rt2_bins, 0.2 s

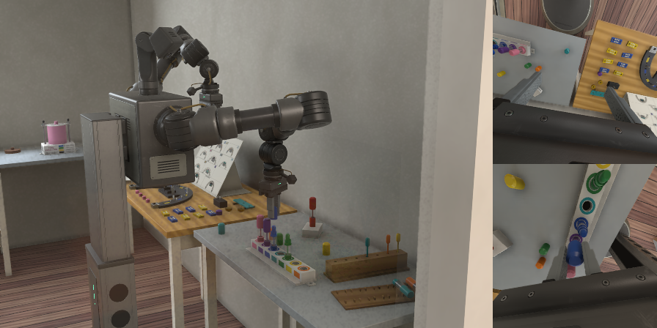R 402 -196 158, 1 1 -100, -87 -50 -1, 25. L 331 159 421, 0 0 -100, 0 100 0, 110. Base. Camera -492 -1811 734, 43 88 -21, 90 -44 -2

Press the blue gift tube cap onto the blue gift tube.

0 122 120 121 128 128 128 254 128 128 128 128 128 128 0 128 128 128
